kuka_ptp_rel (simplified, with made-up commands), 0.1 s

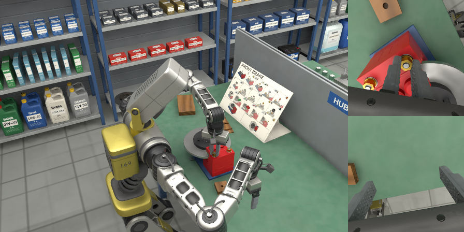R joints 87 85 -75 122 96 -101 -142, 329 -361 132, 0 -1 -100, -1 -100 1, 100. L joints 109 -2 -94 93 -71 85 136, 333 -98 146, 0 0 -100, -67 74 0, 16. Torso joints 377. Base. Camera -223 -1075 1149, 29 76 -58, 92 -39 -5

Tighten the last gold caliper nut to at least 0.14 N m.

L: PTP_REL {A1 -0.13, A2 -0.13, A3 0.16, A4 -0.16, A5 -0.10, A6 0.23, A7 -1.62}
L: GRIP(0.1)
